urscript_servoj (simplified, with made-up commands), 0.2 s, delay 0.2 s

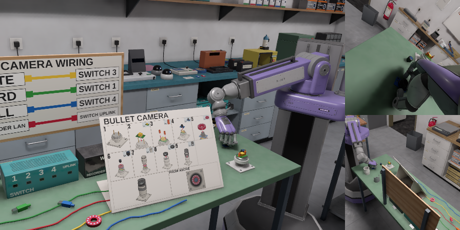R joints 41 74 32 37 -82 -107, 468 -222 0, 0 0 -100, 54 84 0, 15, tips 17 24 104, 17 71 105, 7 36 86, -8 31 78, -18 32 70. Torso joints 694. Base. Camera 1721 191 604, -82 -46 -35, -51 86 8
servoj([0.7187, 1.2865, 0.032, 0.6434, -1.4288, -1.8619])
rq_move(215)
set_thumb([0.017, 0.024, 0.104])
set_index([0.017, 0.071, 0.105])
set_middle([0.007, 0.036, 0.086])
set_ring([-0.008, 0.031, 0.078])
set_little([-0.018, 0.032, 0.070])
set_torso([0.694])
set_base([0.000, 0.000, 0.0000])

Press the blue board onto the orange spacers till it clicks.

servoj([0.7179, 1.2855, 0.032, 0.6424, -1.4274, -1.8618])
rq_move(234)
set_thumb([0.018, 0.029, 0.104])
set_index([0.018, 0.066, 0.105])
set_little([-0.018, 0.033, 0.071])
set_base([0.000, 0.000, 0.0002])
